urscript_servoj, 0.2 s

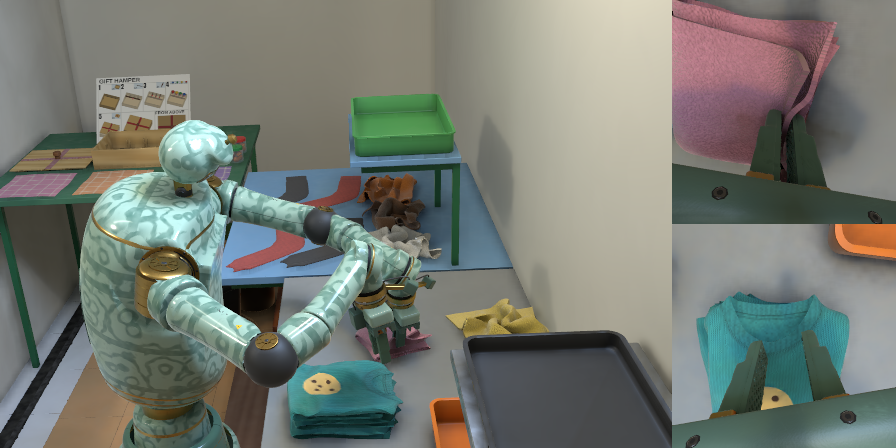R joints 91 49 -71 111 122 -121 82, 513 -229 147, 15 1 -99, 32 -95 4, 31. L joints 88 -6 -83 53 113 -125 124, 563 -8 37, -3 21 -98, 37 -90 -21, 7. Torso joints 245. Base. Camera 457 -1596 1027, -2 92 -40, 100 0 -5
servoj([1.5946, 0.8607, -1.2387, 1.9386, 2.1228, -2.1147, 1.4244]) # right
rq_move(183) # right
servoj([1.5429, -0.1114, -1.4404, 0.9201, 1.9636, -2.1763, 2.1582]) # left
rq_move(239) # left
set_torso([0.245])
set_base([0.000, 0.000, 0.0000])

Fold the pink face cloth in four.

servoj([1.5964, 0.8587, -1.2396, 1.9380, 2.1238, -2.1153, 1.4262]) # right
servoj([1.5414, -0.1202, -1.4391, 0.9060, 1.9586, -2.1727, 2.1507]) # left
rq_move(230) # left
set_base([0.000, 0.000, 0.0001])
